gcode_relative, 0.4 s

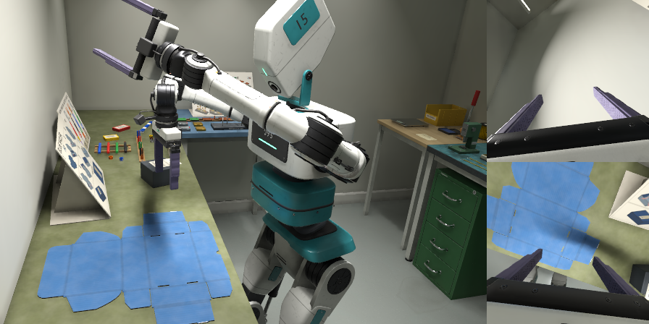R 415 -147 1025, 0 0 -100, 0 -100 0, 128. L 586 -51 1479, 53 -79 30, 35 -12 -93, 128. Base. Camera 819 1014 1564, -47 -80 -36, -87 48 6

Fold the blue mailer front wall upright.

T2 G91 G1 X77.1 Y21.8 Z-47.4 A-31.0 B46.6 C-5.1 S128.0
